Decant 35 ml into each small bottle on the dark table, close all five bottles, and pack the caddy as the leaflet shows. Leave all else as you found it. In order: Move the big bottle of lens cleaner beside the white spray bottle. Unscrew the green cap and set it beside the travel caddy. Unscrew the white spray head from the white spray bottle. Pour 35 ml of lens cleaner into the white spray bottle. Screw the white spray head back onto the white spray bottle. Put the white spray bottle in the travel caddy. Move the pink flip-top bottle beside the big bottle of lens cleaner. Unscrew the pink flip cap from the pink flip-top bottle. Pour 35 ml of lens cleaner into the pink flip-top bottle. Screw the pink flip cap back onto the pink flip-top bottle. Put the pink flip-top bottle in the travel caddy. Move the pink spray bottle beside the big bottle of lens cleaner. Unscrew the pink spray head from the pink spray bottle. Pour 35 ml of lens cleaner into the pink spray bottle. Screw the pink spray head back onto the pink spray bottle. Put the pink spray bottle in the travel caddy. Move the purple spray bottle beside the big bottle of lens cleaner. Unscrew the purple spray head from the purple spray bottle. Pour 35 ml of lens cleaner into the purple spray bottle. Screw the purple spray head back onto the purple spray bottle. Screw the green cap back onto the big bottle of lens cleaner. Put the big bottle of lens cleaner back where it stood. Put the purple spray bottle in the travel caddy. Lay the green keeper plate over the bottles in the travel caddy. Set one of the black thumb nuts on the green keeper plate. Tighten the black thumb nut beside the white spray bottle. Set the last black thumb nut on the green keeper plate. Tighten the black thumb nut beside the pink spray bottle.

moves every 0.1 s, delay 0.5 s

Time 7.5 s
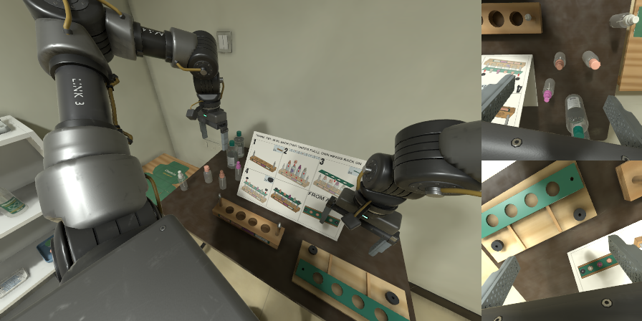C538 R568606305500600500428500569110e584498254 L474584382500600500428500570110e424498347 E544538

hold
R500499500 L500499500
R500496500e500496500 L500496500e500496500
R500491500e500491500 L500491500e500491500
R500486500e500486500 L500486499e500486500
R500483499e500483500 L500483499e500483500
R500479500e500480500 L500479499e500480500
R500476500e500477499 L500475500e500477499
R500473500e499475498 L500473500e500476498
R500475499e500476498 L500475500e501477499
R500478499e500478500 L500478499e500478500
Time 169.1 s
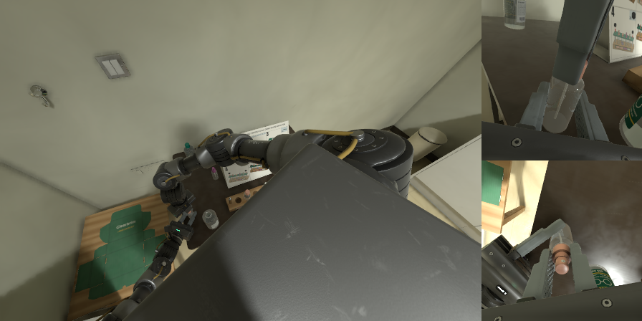C554 R435698316500600500553500584022e486604338 L436709320530522593595500469031e421639216 E456554

R500498499499445500500
R500498499499446500500
R500498499499445499500
R501498499500449499500
R501498500500467500500
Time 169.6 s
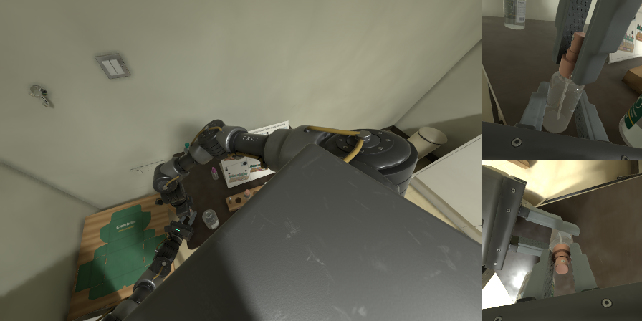C554 R435698315500600501451499587022e480595339 L437709319530522593595500469031e421639216 E456554

R501499500500487500500
hold
hold
R500489500500510500500
R500476500500520500500
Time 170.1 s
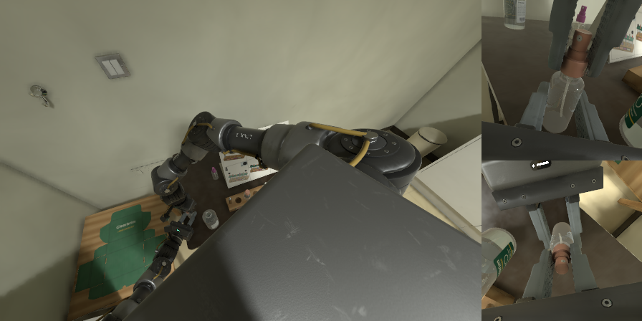C554 R435697315499600500402499519022e475587339 L437709319530522593595501469031e421639217 E456554

R500462500499521500500
R500454501500517500500
R500453502500513499500
R499458504500511499500 L500500500500500500520
R498473514500516499500
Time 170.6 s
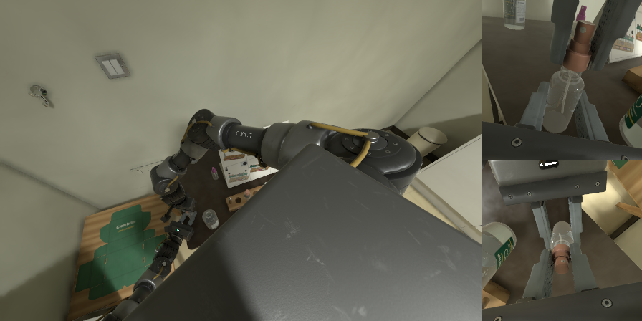C554 R435693315500600500405500530022e476585341 L436709320530522593595500469031e421639217 E456554

R497489525500524500500
R496504538500533500500
R495512546500540500500
R494516551500543500500
R493517551500544501500 L500500498
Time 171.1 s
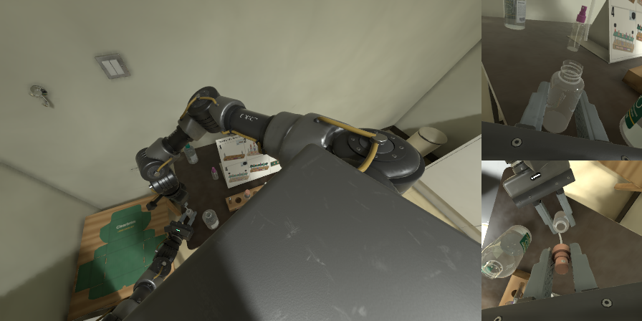C554 R435672318500600500416500554022e478573349 L436709320530522593595500469045e421639217 E456554

R493516549501543501500 L497498490
R495515546501540500500 L495495481
R496511536501531500500 L492493472
R496507525501522500500 L493491467500500500532
R497504512501512500500 L504491469
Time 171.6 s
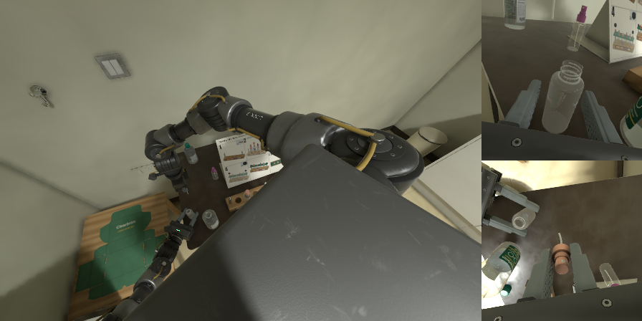C554 R432677341500600499471501596022e484578352 L436709319530522593595500469051e421639216 E456554

R499501504 L519490476
L533490482
L541489484
L544490485
L540490487
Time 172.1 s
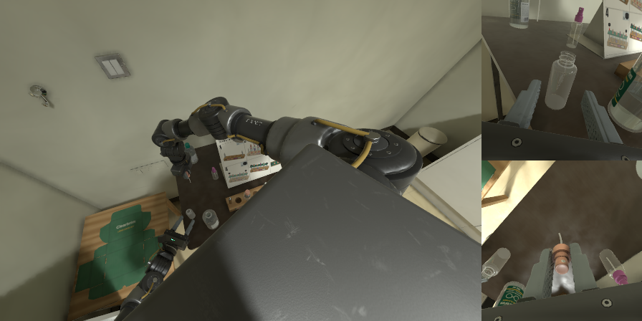C554 R430683357500600500521500598022e482583348 L434705306529523593595500470058e412639200 E456554

R500500499 L532492490
L522494492
L513497496
hold
hold
